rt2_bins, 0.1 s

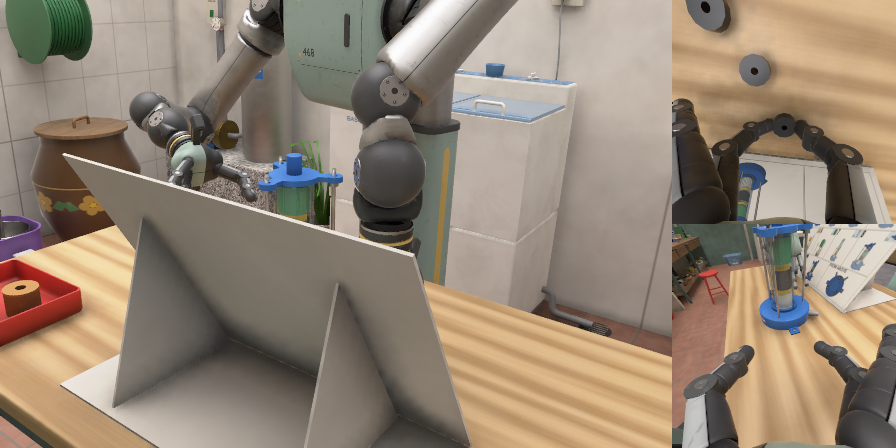R 432 93 93, 6 94 -34, 100 -6 0, 70, tips 0 -44 145, 23 103 129, 0 43 146, -23 102 129. L 491 524 18, 0 0 -100, -29 96 0, 21, tips 0 20 145, 23 -98 133, 0 -18 146, -23 -98 133. Camera 969 977 438, -62 -70 -35, -75 66 2

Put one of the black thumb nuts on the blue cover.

0 128 128 128 128 128 128 113 128 128 128 128 128 128 128 128 128 128 128 128 128 128 130 128 128 128 244 128 128 128 128 130 129 128 128 128 128 130 129
